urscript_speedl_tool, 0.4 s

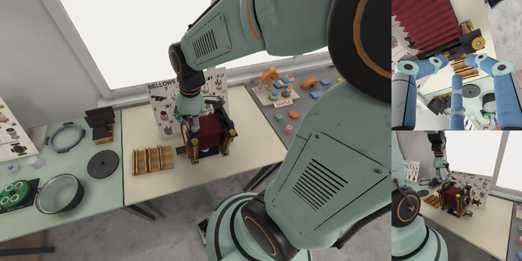R -17 462 350, -1 100 1, -62 0 -78, 31, tips 0 -23 146, 20 11 147, -20 12 147. Base. Camera 771, 0 83 56, 100 0 0

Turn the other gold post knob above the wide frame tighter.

speedl(in_tool([0.071, 0.058, 0.044, -0.01, 0.00, -0.87]), a=5)
rq_move(200)
set_thumb([0.000, 0.000, 0.000])
set_index([0.000, 0.000, 0.000])
set_middle([0.000, 0.000, 0.000])
set_base([0.000, 0.000, 0.000])
